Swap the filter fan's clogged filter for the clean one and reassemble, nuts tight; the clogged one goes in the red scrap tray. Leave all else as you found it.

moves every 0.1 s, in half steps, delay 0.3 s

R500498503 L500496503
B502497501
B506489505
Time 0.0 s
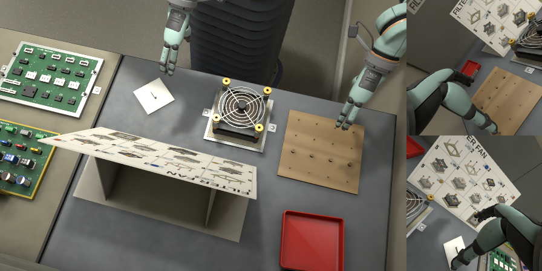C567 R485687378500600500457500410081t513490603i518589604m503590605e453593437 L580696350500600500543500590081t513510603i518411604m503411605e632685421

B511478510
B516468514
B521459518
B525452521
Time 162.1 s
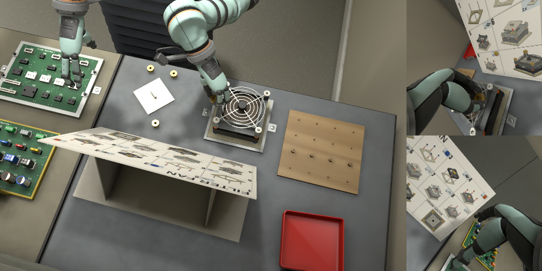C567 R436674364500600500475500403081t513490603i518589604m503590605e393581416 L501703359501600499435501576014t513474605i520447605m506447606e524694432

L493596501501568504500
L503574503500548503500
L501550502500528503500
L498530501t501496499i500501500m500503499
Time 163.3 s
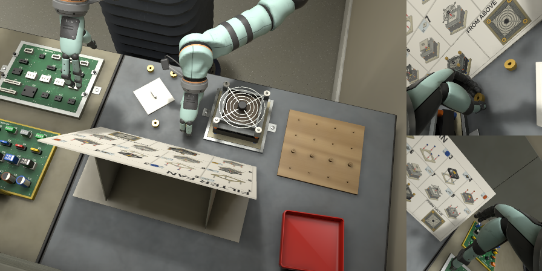C567 R436674364500600500475500403081t513490603i518589604m503590605e393581416 L489731356500600500510500600018t513476605i520446605m506445606e552681422

hold
hold
hold
Lt500499500
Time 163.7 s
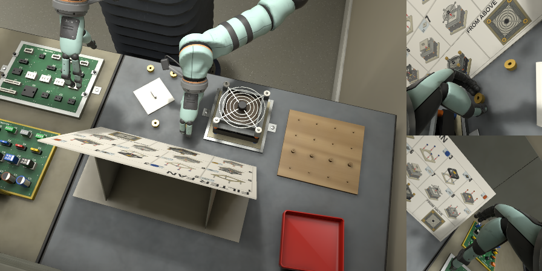C567 R436674363500600500475500403081t513490603i518589604m503590605e393581416 L489731355500600500510500600028t513481604i520441605m506441605e552681422

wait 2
L498470504
L498440504e511484485
L498418501
L498408501
L498418501
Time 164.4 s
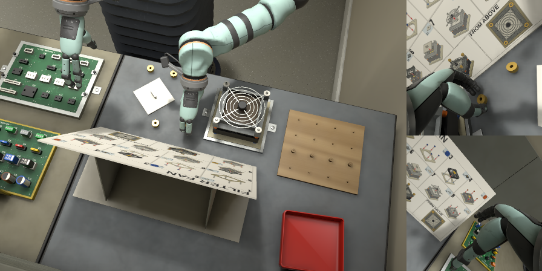C567 R436674363500600500475500403081t513490603i518589604m503590605e393581416 L489725356500600500510500599027t513480604i520441605m506441605e554680421

L500438503
L500466503
L498488501
L497496503
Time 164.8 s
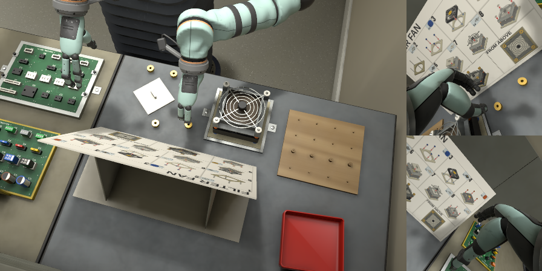C567 R436674363500600500475500403081t513490603i518589604m503590605e393581416 L489709355499600500510500600027t513480604i520441605m506441605e555677418

hold
Li500499500
Lt500504501i500495501m499504498
Lt500512502i498485502m499514489
Lt500522500i495477500m499521474
Lt500525498i494476497m500519466
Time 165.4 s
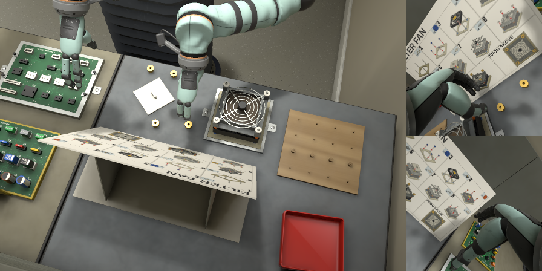C567 R436674363500600500475500403081t513490603i518589604m503590605e393581416 L489707356500600500510500600027t513480604i520441605m506441605e554677417

Lt500520497i494484496m501509473
Li497492498m501502483
hold
Lm500500496
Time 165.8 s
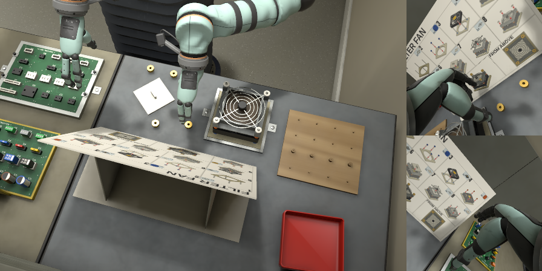C567 R436674363500600500475500403081t513490603i518589604m503590605e393581416 L489707356500600500510500600046t513499605i516419606m504462581e554677417

Lm500500498
L503496503500506500500t500492501i500503501
L522498508500536500500t500489498i499508501
L544502515500568500500t500486493i500511496
